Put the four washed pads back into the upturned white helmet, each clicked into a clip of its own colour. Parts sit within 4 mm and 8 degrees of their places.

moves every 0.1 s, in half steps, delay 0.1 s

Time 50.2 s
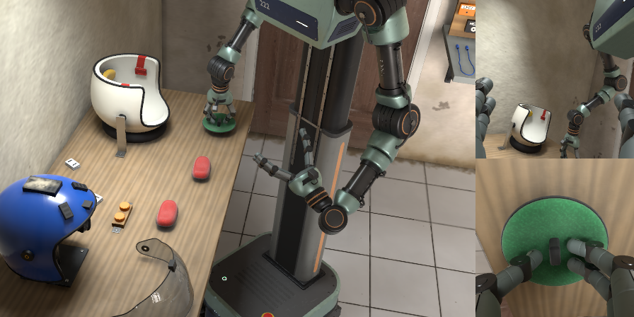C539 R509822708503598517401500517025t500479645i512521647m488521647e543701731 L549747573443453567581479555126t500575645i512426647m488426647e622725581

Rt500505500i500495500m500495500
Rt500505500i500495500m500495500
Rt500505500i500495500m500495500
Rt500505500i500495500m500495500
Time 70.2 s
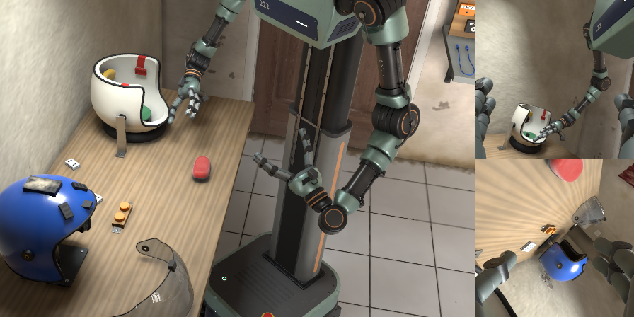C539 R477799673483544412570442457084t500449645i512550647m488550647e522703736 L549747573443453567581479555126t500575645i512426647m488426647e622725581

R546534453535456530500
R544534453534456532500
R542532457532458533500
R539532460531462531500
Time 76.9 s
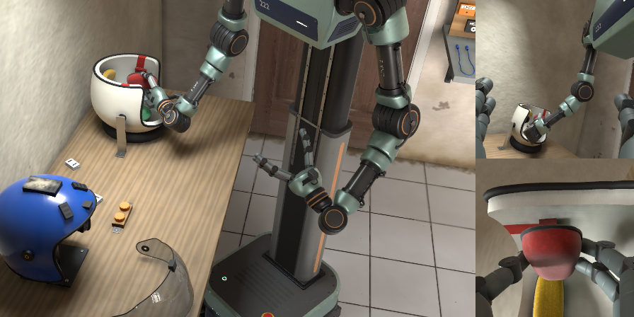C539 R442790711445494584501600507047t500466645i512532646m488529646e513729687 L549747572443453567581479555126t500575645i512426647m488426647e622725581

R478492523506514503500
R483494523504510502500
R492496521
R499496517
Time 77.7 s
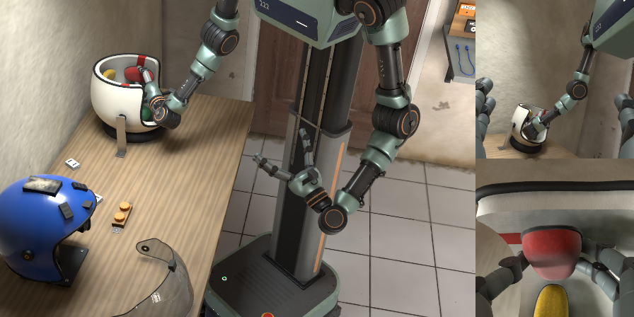C539 R438789719453490588500599511047t500467645i512532646m488530647e505728687 L549747572443453567581479555126t500575645i512426647m488426647e622725581

R506496530
R505496533
R504496529
R503496521
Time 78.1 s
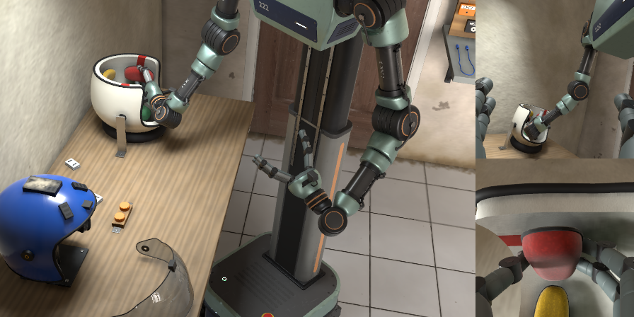C539 R438789719452490587500599511047t500467645i512533646m488530647e506728689 L549747571442453567581478555126t500575645i512426647m488426647e623725581

R501498513
R500500503
R499500496
R499500493
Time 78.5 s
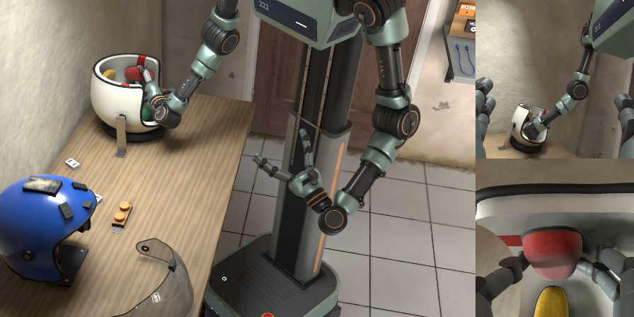C539 R438789719453490587500599511047t500467644i512533646m488530647e506728688 L549747572443453567581479555126t500575645i512426647m488426647e623725581

R499500493
hold
hold
R499500496t500516496i500486497m500487497
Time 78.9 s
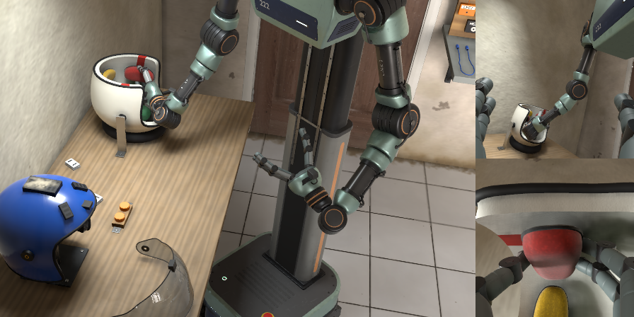C539 R438789719453490588500599512047t500467645i512533646m488530647e505728687 L549747573443453567581479555126t500575645i512426647m488426647e622725581

Rt500500499i500499500m500499500
R500500492t500499500i500501500m500502500
R502500485t500498500i500503500m500503500
R507500481t500497500i500504500m500504500
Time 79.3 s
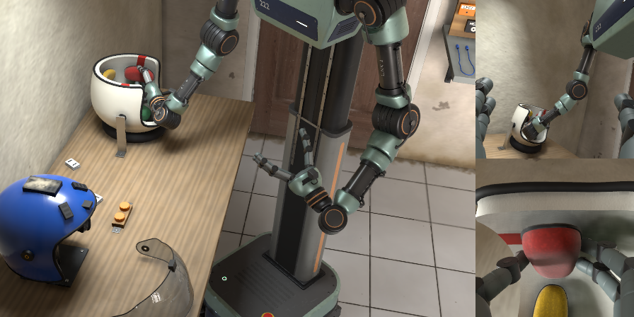C539 R438789718453490588500599512051t500465645i512534647m488531647e505728686 L549747573443453567581479555126t500575645i512426647m488426647e622725581

R515500481t500493500i500508500m500510500
R527500470499500501500t500489501i500511500m500514500
R542498460497502500500
R564494461497504503500
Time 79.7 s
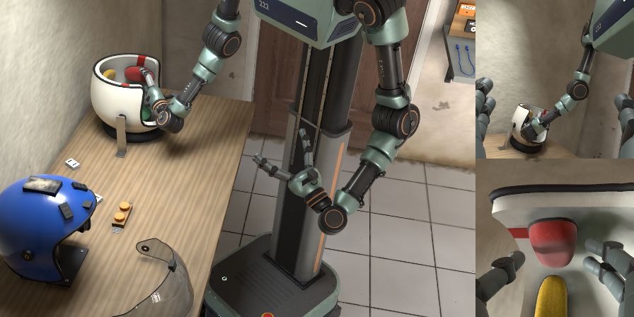C539 R442789712453491588500599511068t500457645i512542647m488542647e507729684 L549747572442453567581479555126t500575645i512426647m488426647e622725581

R582490472497504503500
R595492492500502503500m500501500
R601500514
R602512529503498500500
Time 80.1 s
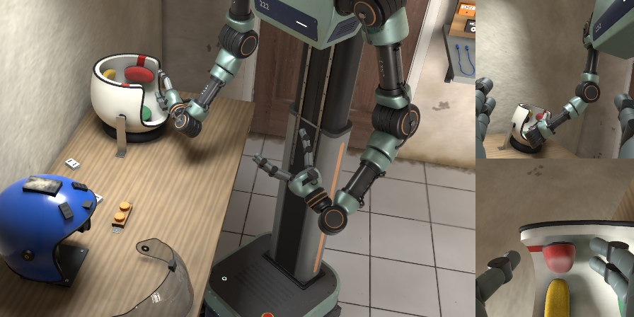C539 R460788708455491589499600509075t500453646i512546647m488546647e520729685 L549747572443453567581479555126t500575645i512426647m488426647e622725581

R593518535503496497500
R575516529503496497500
R549512518
R525506510
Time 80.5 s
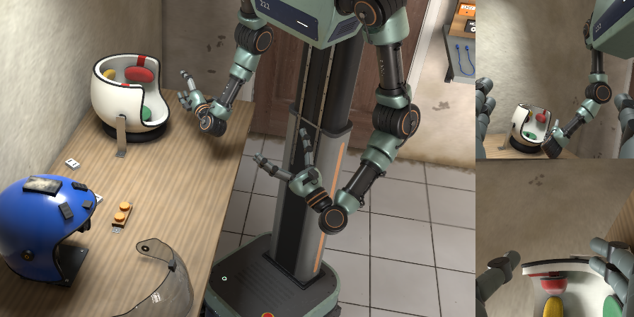C539 R477791714453490588500599511076t500453646i512546647m488546647e532727689 L549747572443453567581479555126t500575645i512426647m488426647e622725581

hold
R499500501
hold
hold
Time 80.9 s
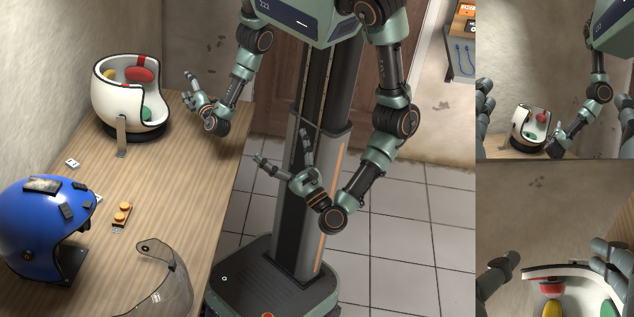C539 R479792715453490588500599511076t500453646i512546647m488546647e533727689 L549747572443453567581479555126t500575645i512426647m488426647e622725581

hold
hold
hold
hold
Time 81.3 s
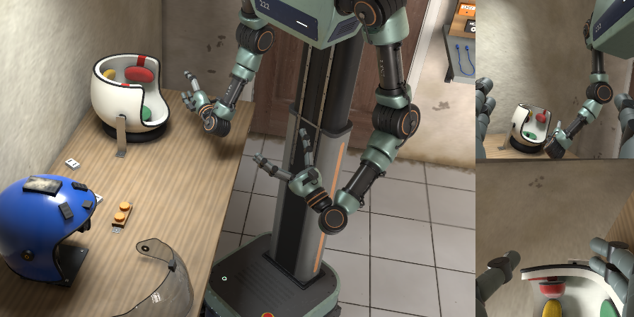C539 R479792715453490588500599511076t500453646i512546647m488546647e533727689 L549747572443453567581479555126t500575645i512426647m488426647e622725581

hold
hold
hold
hold
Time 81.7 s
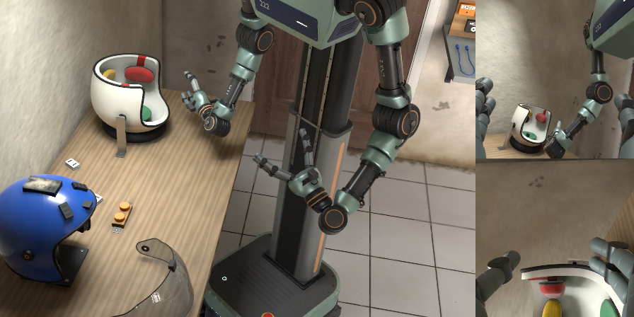C539 R479792715453490588500599511076t500453646i512546647m488546647e533727689 L549747572443453567581479555126t500575645i512426647m488426647e622725581

done
